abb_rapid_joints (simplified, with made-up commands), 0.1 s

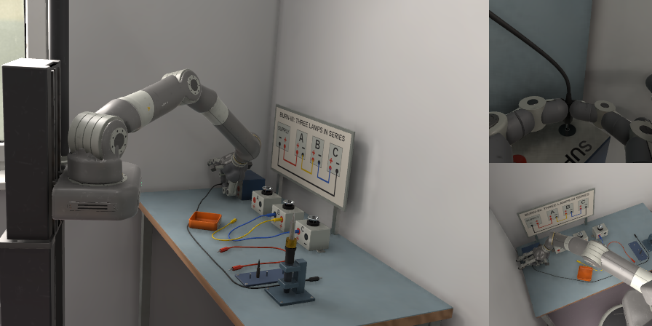R joints -58 70 -18 62 66 60 -126, 468 708 841, -21 68 -71, -20 68 71, 1, tips 0 -15 158, 30 95 176, 0 9 161, -30 95 176. Torso joints 773. Camera 204 -1486 1487, 15 96 -24, 99 -14 7
MoveAbsJ [-57.8,70.3,-18.5,61.9,65.6,59.9,-125.5], v10, fine, tool0;
g_MoveTo 1.0;
Set_thumb [0.0,-15.1,158.3];
Set_index [30.3,95.2,175.8];
Set_middle [0.0,9.2,160.6];
Set_ring [-30.3,95.4,175.7];
Set_torso [773.5];

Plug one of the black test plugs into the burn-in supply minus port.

MoveAbsJ [-57.5,70.8,-18.7,60.6,65.1,60.2,-124.8], v60, fine, tool0;
g_MoveTo 0.0;
Set_thumb [0.0,2.9,146.3];
Set_index [30.3,95.3,175.7];
Set_middle [0.0,-19.8,137.6];
Set_ring [-30.3,95.0,175.8];
